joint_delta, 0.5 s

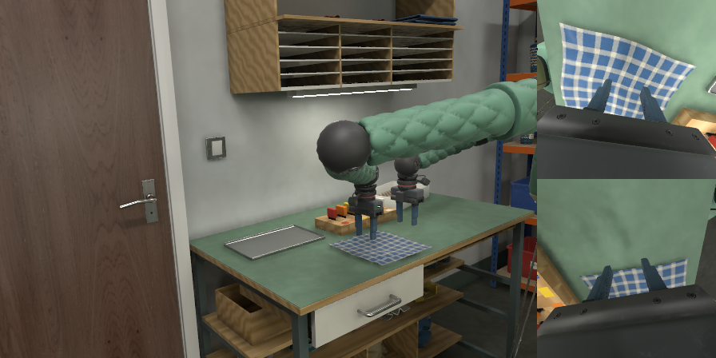R joints 74 14 -98 110 71 -84 6, 559 160 862, -1 0 -100, -100 -3 1, 50. L joints 73 73 -98 126 71 -74 -32, 557 376 861, 0 0 -100, 100 3 0, 50. Torso joints 736. Base. Camera -428 1423 1346, 81 -55 -19, -57 -82 -6

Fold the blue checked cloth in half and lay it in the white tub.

R485450499457490499515500 L485535500482500523442500
